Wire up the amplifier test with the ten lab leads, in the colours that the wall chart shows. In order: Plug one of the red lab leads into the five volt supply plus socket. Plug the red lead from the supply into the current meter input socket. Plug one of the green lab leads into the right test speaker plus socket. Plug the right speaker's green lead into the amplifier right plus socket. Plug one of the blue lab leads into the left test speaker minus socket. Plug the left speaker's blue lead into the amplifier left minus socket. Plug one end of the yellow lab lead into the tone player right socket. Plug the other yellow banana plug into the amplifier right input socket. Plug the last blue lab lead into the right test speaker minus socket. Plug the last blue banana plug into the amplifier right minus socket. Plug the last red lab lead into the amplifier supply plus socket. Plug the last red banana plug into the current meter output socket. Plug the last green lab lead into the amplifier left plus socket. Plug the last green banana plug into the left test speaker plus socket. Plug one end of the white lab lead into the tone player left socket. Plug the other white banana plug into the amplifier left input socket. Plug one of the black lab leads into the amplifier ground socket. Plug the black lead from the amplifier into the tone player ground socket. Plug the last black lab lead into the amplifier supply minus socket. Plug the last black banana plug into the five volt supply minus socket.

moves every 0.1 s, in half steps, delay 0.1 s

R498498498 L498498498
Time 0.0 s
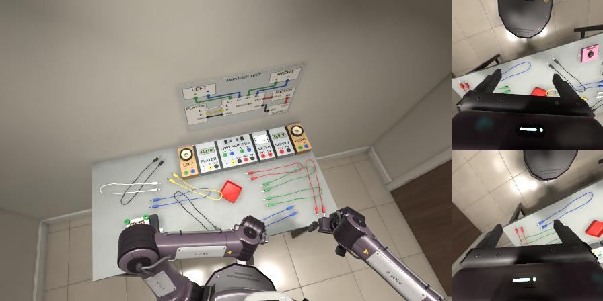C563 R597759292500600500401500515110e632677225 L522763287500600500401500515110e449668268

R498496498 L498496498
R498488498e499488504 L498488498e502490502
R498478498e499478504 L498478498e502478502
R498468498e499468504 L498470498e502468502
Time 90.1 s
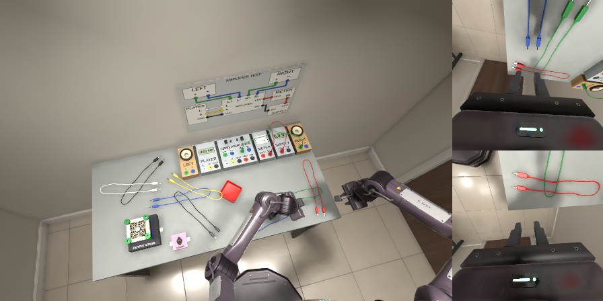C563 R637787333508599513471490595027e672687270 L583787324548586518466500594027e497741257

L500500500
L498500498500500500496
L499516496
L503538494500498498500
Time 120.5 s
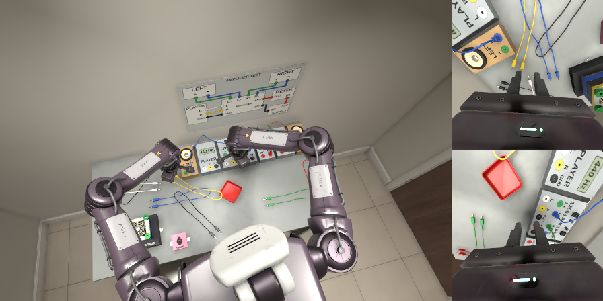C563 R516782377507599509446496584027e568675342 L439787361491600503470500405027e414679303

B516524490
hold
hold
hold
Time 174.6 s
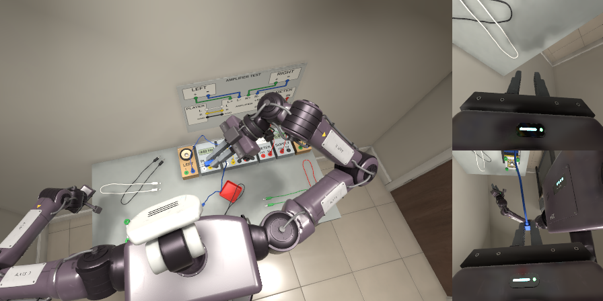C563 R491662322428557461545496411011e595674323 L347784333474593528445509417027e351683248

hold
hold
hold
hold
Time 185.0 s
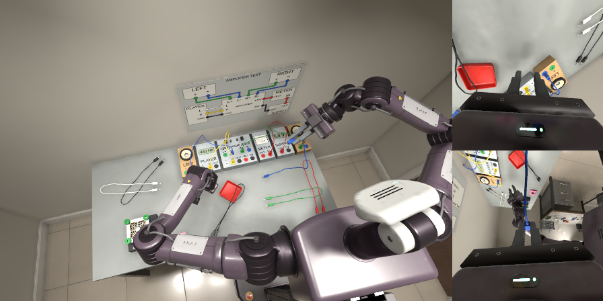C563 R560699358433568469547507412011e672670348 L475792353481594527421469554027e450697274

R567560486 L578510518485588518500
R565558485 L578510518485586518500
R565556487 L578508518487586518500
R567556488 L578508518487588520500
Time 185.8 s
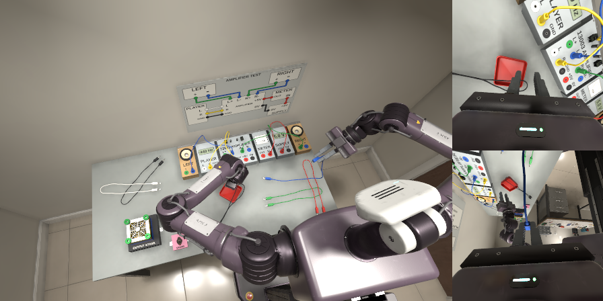C563 R589725353433567469548507412011e694679327 L510797361488596526545482587027e461705297

R565556487 L571506513484586524500
R565556487 L569506512484586526500
R565556487 L567506512482586526500
R565556487 L563506510480586525500
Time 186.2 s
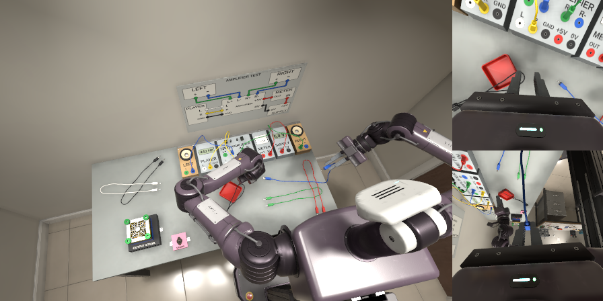C563 R604738350433567469548507412011e700680316 L526798365486596523591504541027e472706312

R565556487 L560506507480584525500
R563558487 L553506508478584525500
R560558489 L550506505476586525500
R560560489 L548508505474586522500e580478544
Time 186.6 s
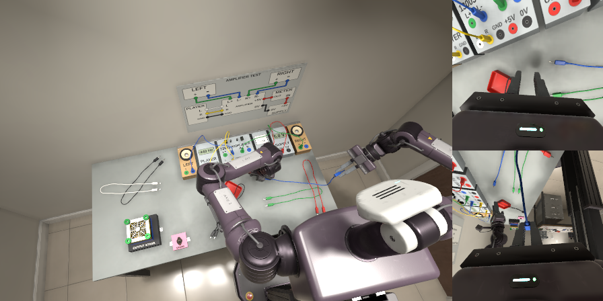C563 R618751348433567469548507412011e704680308 L539800367480596518594524475027e489704325

R560560489 L544508505472586522500e585468543
R560560489 L540506504473584520500e580470534
R560560489 L536508501473584518500
R556560488 L530510501471586516500
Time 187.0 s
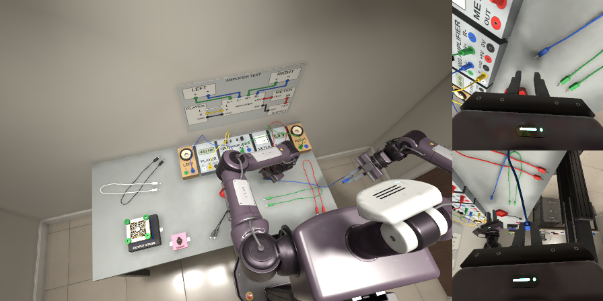C563 R632765346433567469548507412011e705681305 L549802368474596514553526419027e506699334

R552560490 L524510500472584514500
R546554493 L518508501474576510500
R539544494 L512508500476566509500
R527532494 L509506497481554505500
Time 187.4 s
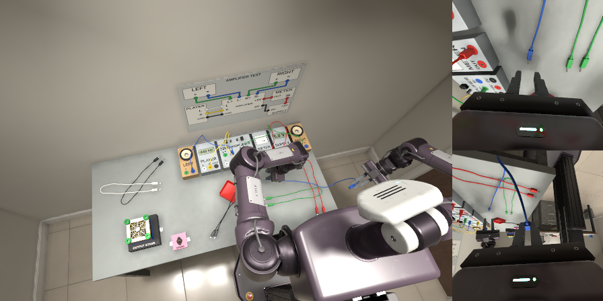C563 R643776345433567469548507412011e704682306 L554804369472595511500511401027e518696336

R519524495 L505504497487542504500e518504501
R513516494 L500502498493522503500
R509510495 L501502496
L501500496
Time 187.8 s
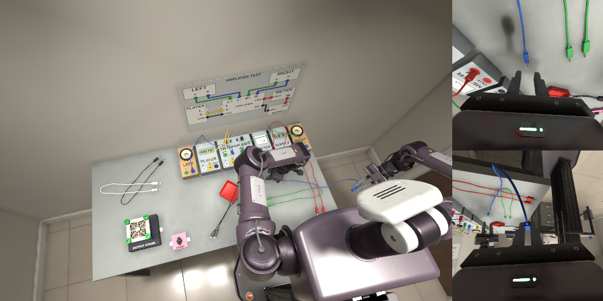C563 R648783344433567469548507412011e704684308 L555806369471595510469500405027e522696336

R500502498
hold
hold
hold
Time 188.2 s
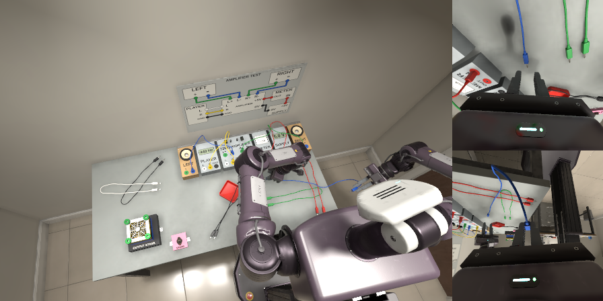C563 R649784344433567469548507412011e703684308 L556806369471595509469500405027e522696336

hold
hold
R496498497 L494498497
R494498497
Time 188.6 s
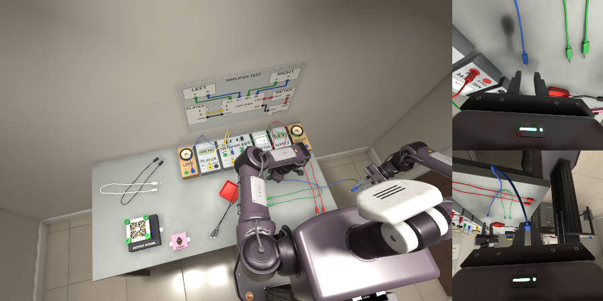C563 R649783344433568469548507412011e703684308 L556806369471595509469500405027e522696336

hold
hold
hold
hold
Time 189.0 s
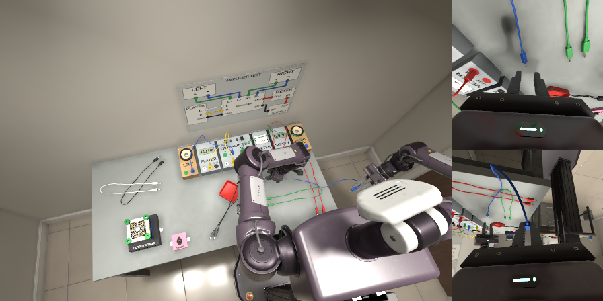C563 R648783344433568469548507412011e703684308 L555806369471595509469500405027e521696336

hold
hold
hold
hold
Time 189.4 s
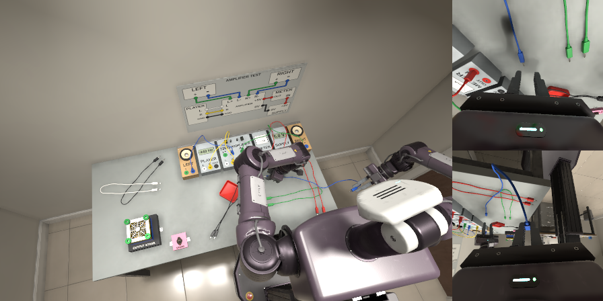C563 R648783344433568469548507412011e703684308 L555806369471595509469500405027e522696336

L506514503499490494500
L513530508498478490500
L515544510498474488500
L513550510500478490500
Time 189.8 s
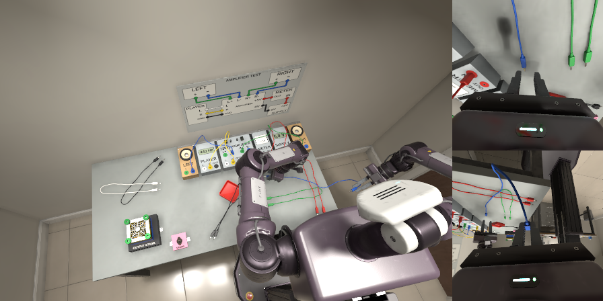C563 R648783344433568469548507412011e703684308 L557810370475597505480500402027e523699335

L507544505499486494500e527542482
L504532501e519538481
L500520498
L498510498
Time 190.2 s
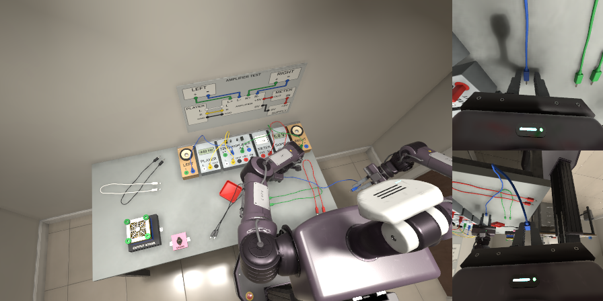C563 R648783344433568469548507412011e703684308 L559820372478598502488499401027e527708332

hold
hold
hold
L496500497500498498473
hold
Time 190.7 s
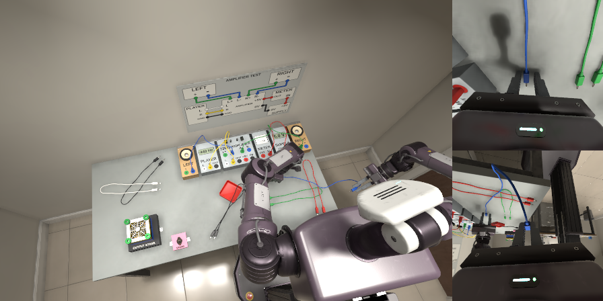C563 R648783344433568469548507412011e703684308 L559820372478598502488500401027e528709331

L496500497500500500500
hold
hold
hold
